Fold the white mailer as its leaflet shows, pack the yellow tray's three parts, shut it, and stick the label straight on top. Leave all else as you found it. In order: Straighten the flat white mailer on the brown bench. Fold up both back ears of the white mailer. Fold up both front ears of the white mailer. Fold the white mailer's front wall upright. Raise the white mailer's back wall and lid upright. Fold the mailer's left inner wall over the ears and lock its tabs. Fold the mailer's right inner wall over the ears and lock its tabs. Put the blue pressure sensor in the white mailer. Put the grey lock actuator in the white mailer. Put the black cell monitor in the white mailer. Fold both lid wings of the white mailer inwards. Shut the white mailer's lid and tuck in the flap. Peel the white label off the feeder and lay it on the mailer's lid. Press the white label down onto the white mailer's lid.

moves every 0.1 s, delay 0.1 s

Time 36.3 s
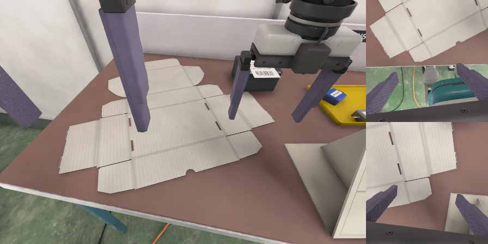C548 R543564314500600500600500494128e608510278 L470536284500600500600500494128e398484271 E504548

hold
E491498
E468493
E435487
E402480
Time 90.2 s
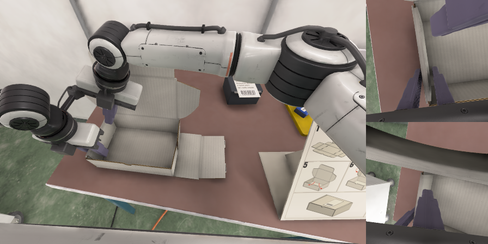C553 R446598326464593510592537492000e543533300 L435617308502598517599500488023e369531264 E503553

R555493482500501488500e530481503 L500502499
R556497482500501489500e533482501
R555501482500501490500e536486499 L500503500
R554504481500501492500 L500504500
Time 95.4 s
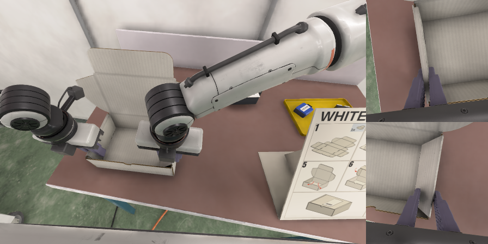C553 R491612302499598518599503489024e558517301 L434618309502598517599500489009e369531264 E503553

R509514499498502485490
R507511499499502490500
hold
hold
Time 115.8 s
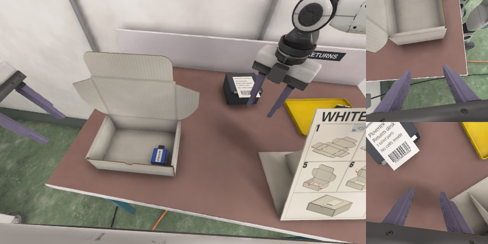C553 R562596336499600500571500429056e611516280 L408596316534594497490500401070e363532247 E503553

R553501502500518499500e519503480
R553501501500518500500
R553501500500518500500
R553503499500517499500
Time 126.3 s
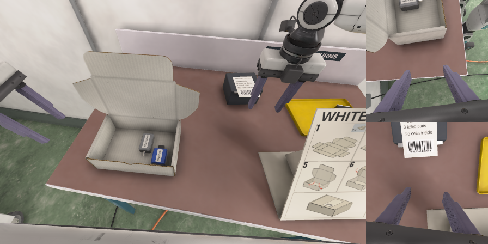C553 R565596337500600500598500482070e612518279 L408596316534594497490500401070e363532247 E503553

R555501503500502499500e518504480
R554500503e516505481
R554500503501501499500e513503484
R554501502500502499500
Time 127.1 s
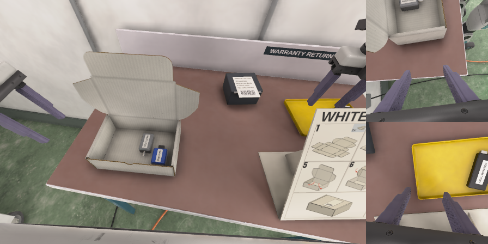C553 R614596340499600499598501478070e624523266 L408596316534594497490500401070e363532247 E503553

R553509503502501499500e501506501
R552514504502501499500e498507503
R551519504503502498500e496509509
R546521504504501498500
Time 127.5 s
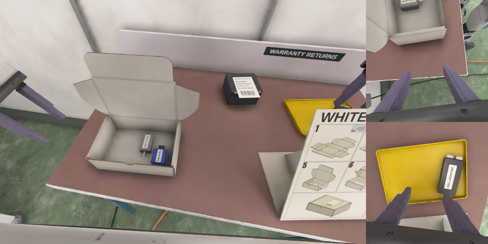C553 R638601341500600501597501476070e624526266 L408596316534594497490500401070e363532247 E503553

R528513503
R509504502
hold
hold
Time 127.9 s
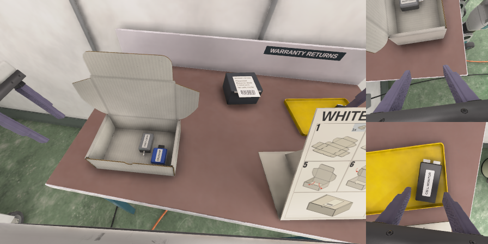C553 R650606342501600505597500475070e622529269 L408595316534594497490500401070e363532247 E503553

hold
hold
hold
Re499495501
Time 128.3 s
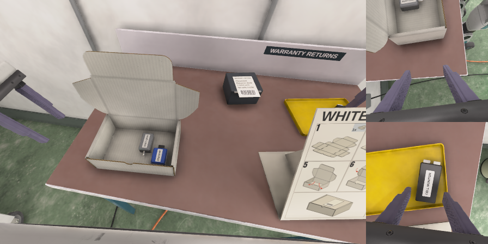C553 R650606342501600505597500475070e623529269 L408595316534594497490500401070e363532247 E503553

Re498492502
Re497490504
hold
Re498494503
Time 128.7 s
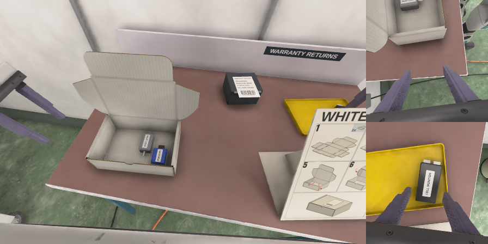C553 R650606342502600505597500475070e622526270 L408596316534594497490500401070e363532247 E503553

hold
hold
hold
R500517501500501500500
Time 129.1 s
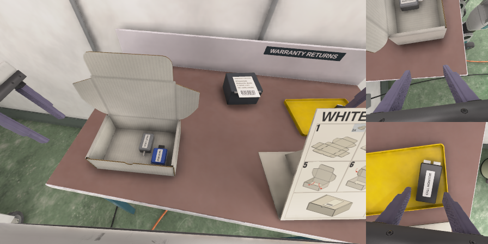C553 R650606342501600505597500475070e621525270 L408596316534594497490500401070e363532247 E503553

R500533502500502500500
R500536502
R500528501
R500515500
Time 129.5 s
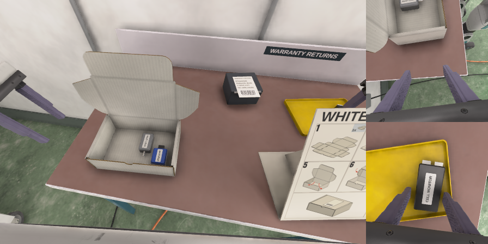C553 R650618343501600505596500473070e620531273 L408596316534594497490500401070e363532247 E503553

hold
R500500500
R500500500500500500460
R500500500500500500460
R500500500500500500460
hold
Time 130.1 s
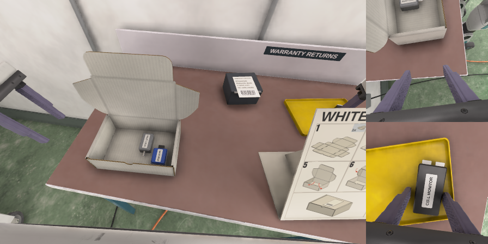C553 R650621343501600505596500473070e619533273 L408596316534594497490500401070e363532247 E503553

hold
R500500500500500500460
R500500500500500500490
R500500500500500500490
R500500500500500500490
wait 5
R499477500
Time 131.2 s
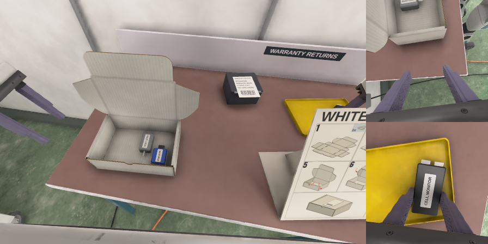C553 R650621343502600505596500473055e619533273 L408596316534594497490500401070e363532247 E503553

R496454500
R482451498
R466463497500499500500e512483481
R455475498500498500500e509488485
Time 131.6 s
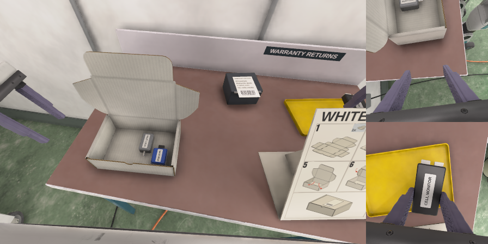C553 R645604342502600505596499474055e622525269 L408596316534594497490500401070e363532247 E503553

R449484498500498501500
R446490496499498501500
R445493496499498501500
R445496496500498501500
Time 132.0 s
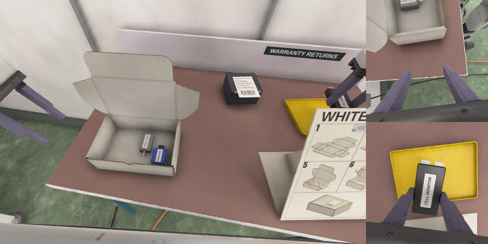C553 R622597341502600505597499476055e625520263 L408596316534594497490500401070e363532247 E503553

R445497496500498501500e495492505
R445498496500498501500e492491510
R445499495500498501500e491493512
R446499496500498501500e489493514
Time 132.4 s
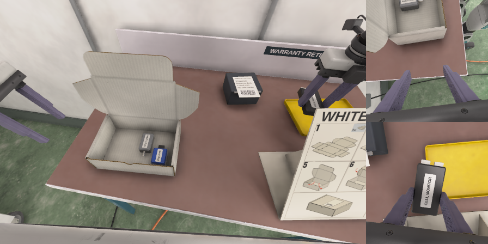C553 R595596339502600505598499480055e622517267 L408596316534594497490500401070e363532247 E503553

R446499496500498501500e486494517
R445499495500498500500e483493519
R445499494500498500500e481494520
R446498492500498501500e480493519
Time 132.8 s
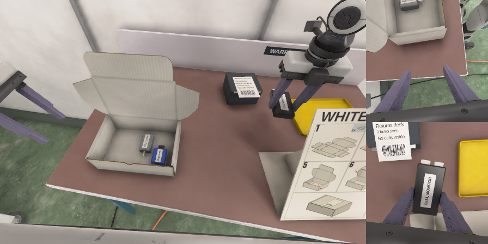C553 R573596337502600505598499482055e617514273 L408596316534594497490500401070e363532247 E503553

R447499489499498501500e479492518
R449499483500498501500e480491515
R451500476500498501500
R454500471500498501500
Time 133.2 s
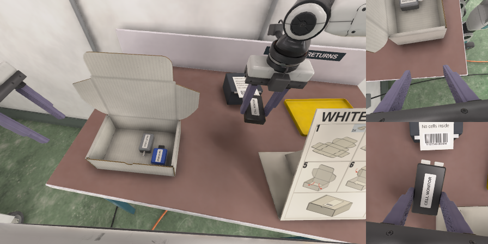C553 R550596331501600505599500485055e607511281 L408596316534594497490500401070e363532247 E503553

R456500468500498500500
R457501468500498500500
R455501469499498501500e472491514
R452500474499498501500
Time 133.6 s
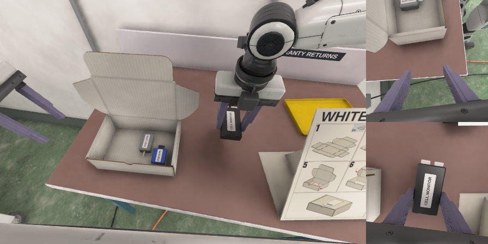C553 R530596317501600506599500488055e598508286 L408596316534594497490500401070e363532247 E503553

R450500481
R447501489
R446501495e450500514
R446500499e449502511
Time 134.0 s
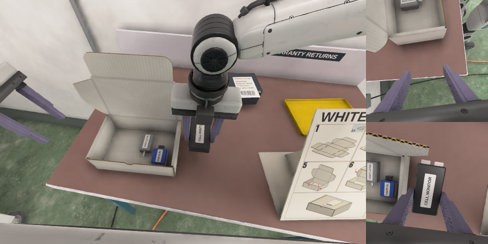C553 R504597309501600505599499489055e574506295 L408596316534594497490500401070e363532247 E503553

R445499502e450505508
R445500502e449507505
R450501502e453507501
R469500502
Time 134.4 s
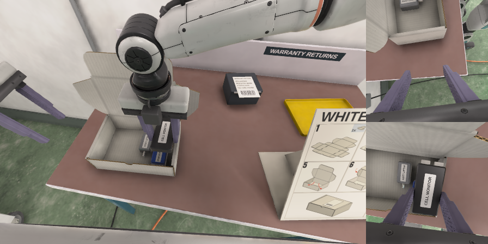C553 R483597310501600504599499489055e557508298 L408596316534594497490500401070e363532247 E503553

hold
R501499501
hold
hold
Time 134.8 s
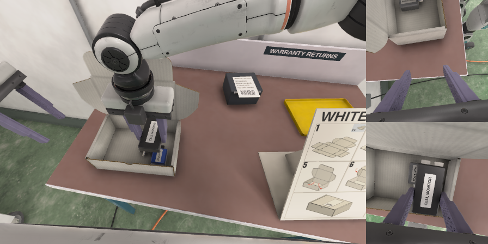C553 R478597310500600505599500489055e549509297 L408596316534594497490500401070e363532247 E503553

hold
B499500505
B497500518
B495500535
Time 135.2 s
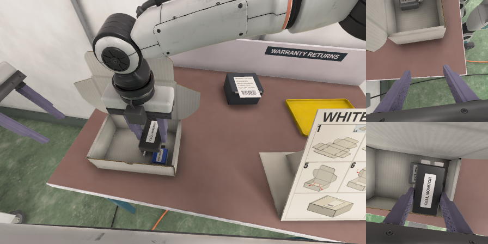C553 R478597310500600505599500489055e549509297 L408596316534594497490500401070e363532246 E503553

R498500499 L498500499 B493500550
B491499558
R500499499500499500500 L499500499 B491499557
R501499499 B492500548
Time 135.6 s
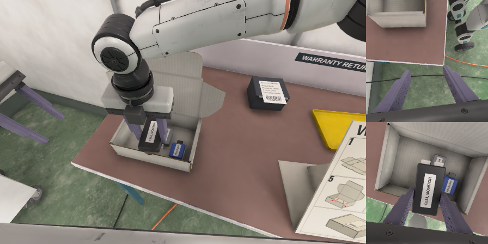C553 R478597310500600505599500490055e550509298 L408596316534594497490500401070e363532246 E503553

L501500500 B495500534
L501500501 B498500516
R502500501 L502500502
hold
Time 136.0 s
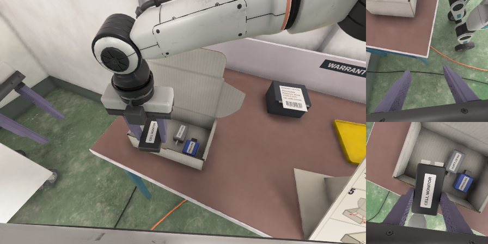C553 R478597310500600505600500490055e550509298 L408596316534594497490501401070e363532246 E503553

R500500501
hold
hold
hold
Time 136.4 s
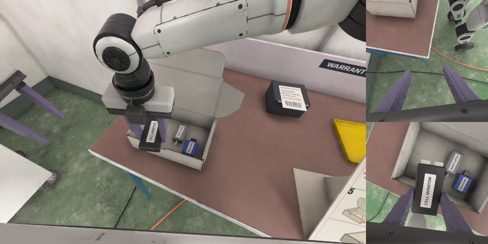C553 R478597310500600505600500490055e550509298 L408596316534594497490500401070e363532247 E503553

R500499516500507500500
R500500532500514500500
R501502537500516500500
R501506534501514500500
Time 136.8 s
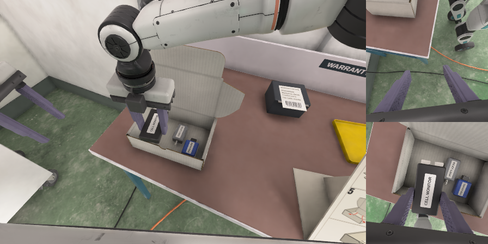C553 R478597319501600504597500477055e549511298 L408596316534594497490500401070e363532247 E503553

R500520522501509500500e491513502
R500534509501504500500e492517503
R500541502e493519503
R500540500
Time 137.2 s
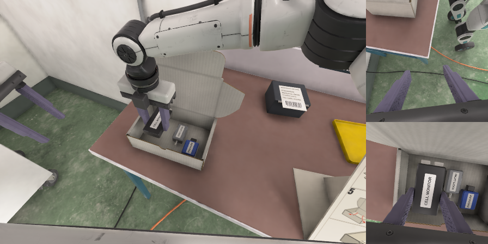C553 R479608327502600504594500465055e545517299 L408596316534594497490500401070e363532247 E503553

R500532499
R500523499500500500510
R500511500
R500503500
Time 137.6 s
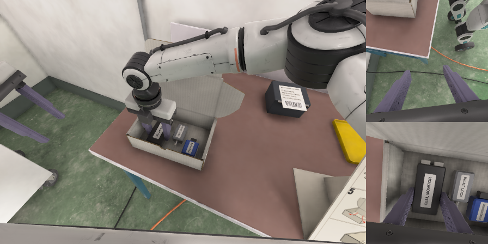C553 R478621327502600505594500465056e543525300 L408596316534594497490500401070e363532247 E503553

hold
R500496500
R500476500
R501455500500499500500
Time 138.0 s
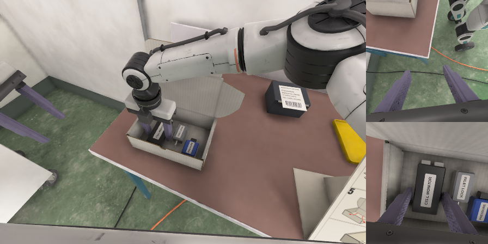C553 R478617327502600505594500465065e544524300 L408596316534594497490500401070e363532247 E503553

R504447498501496500500e512467496
R510452496501491501500e519468496
R522470491502480502500
R535488487504471502503 L503500503
